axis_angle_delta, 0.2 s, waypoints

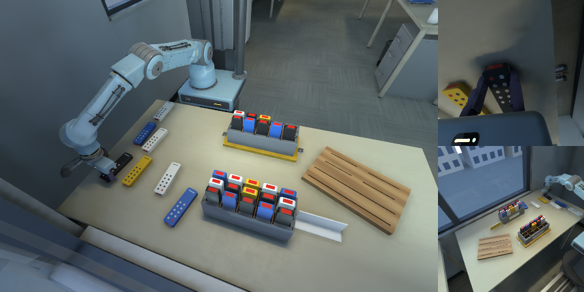R 763 -116 17, 11 -1 -99, -15 -99 0, 39. Base. Camera 999 465 624, -61 -26 -75, -33 94 -5

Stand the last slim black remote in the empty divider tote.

position: -0.4 0.2 0.7; rotation: 0.60 0.78 0.19 0.1; gripper: 3.0
base: 0.0 0.0 0.0
